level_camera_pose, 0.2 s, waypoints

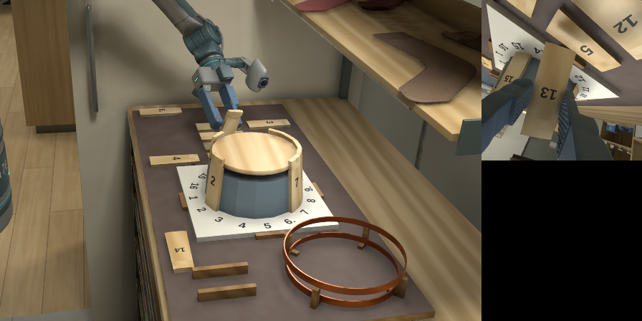R 12 590 1324, 36 60 -71, 83 14 53, 37. Base. Camera 701, 2 46 89, 100 -5 0
R503648581536560429583514553037 B500500500

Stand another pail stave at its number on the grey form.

R508647575534551421590507544027 B499500500
